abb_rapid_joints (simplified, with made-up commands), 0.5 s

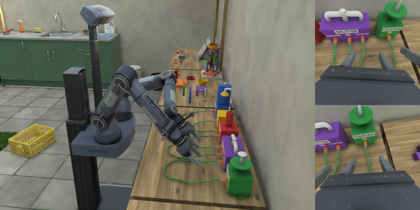R joints 13 30 -5 109 16 -8 142, 574 -338 156, 70 -5 -71, -7 -100 0, 70. L joints -15 76 48 80 64 -66 91, 573 -180 156, 70 -13 -70, -18 -98 0, 70. Torso joints 527. Base. Camera 514 -1505 944, -11 91 -40, 99 12 0
T_ROB_R: MoveAbsJ [13.2,29.7,-5.1,108.9,16.1,-7.8,142.2], v10, fine, tool0;
T_ROB_R: g_MoveTo 69.6;
T_ROB_L: MoveAbsJ [-15.5,76.3,48.0,79.8,64.1,-65.6,90.6], v10, fine, tool0;
T_ROB_L: g_MoveTo 70.5;
Set_torso [527.5];
Set_base [0.0,0.0,0.0];

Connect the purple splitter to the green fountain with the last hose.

T_ROB_R: MoveAbsJ [15.9,24.9,-3.0,117.4,15.9,-12.7,142.9], v100, fine, tool0;
T_ROB_R: g_MoveTo 69.3;
T_ROB_L: MoveAbsJ [-14.8,73.4,49.2,88.0,65.2,-66.0,91.3], v100, fine, tool0;
Set_base [-0.1,0.1,0.0];
